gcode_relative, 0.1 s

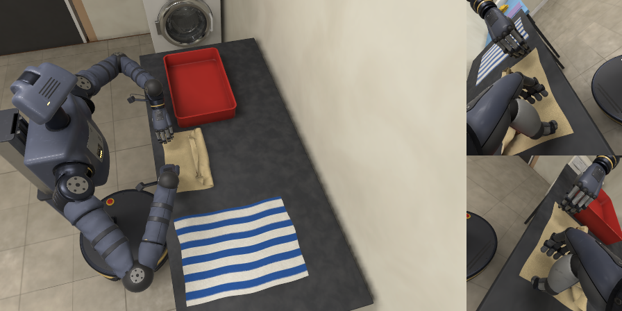R 346 -118 912, 0 0 -100, -2 100 0, 48, tips 15 15 124, 21 78 125, 4 79 125, -12 79 122, -28 81 109. L 345 129 913, 1 0 -100, -1 100 0, 48, tips 15 -15 124, 21 -79 126, 4 -78 125, -13 -79 121, -28 -80 109. Base. Camera 449 -771 2082, 13 52 -84, 97 -23 1

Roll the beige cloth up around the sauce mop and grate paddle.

T1 G91 G1 X-0.2 Y0.3 Z-0.3 A0.0 B0.0 C0.0 S48.3
T2 G91 G1 X-0.7 Y-0.1 Z-0.2 A0.0 B0.0 C0.0 S48.1
